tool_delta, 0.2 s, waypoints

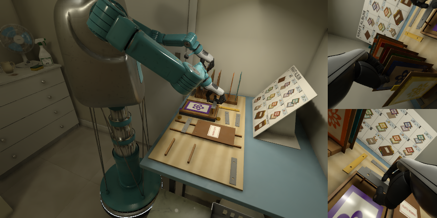R 286 459 802, 6 100 7, 92 -2 -39, 8, tips 18 30 106, 18 63 108, 6 44 63. L 279 337 1047, 19 91 37, -91 3 40, 0, tips 16 -40 124, 22 -53 125, 5 -53 125. Base. Camera 540, 0 52 85, 100 1 0

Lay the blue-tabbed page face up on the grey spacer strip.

R500500503500500500492t500504498i501495498m500500500 L500500500500500500500t505463479i497525486m500514492
